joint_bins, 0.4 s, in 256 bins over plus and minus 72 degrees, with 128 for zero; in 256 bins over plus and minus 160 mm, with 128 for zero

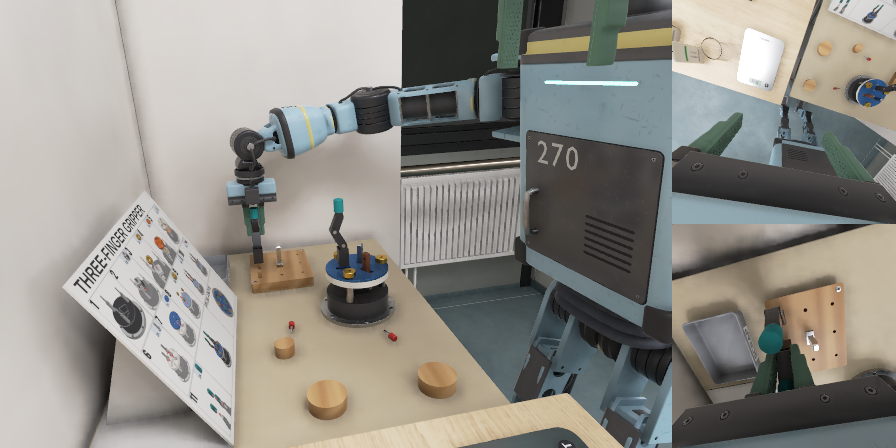R joints 91 42 -97 46 -86 79 -80, 571 -461 116, 0 -1 -100, -100 9 0, 19. L joints 124 39 -74 104 -58 115 -105, 336 184 481, 0 0 -100, 0 -100 0, 110. Torso joints 520. Base. Camera 663 553 473, -26 -91 -33, -96 29 -4

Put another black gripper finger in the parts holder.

126 127 128 126 128 126 127 0 128 128 128 128 128 128 128 255 128 128 128 128
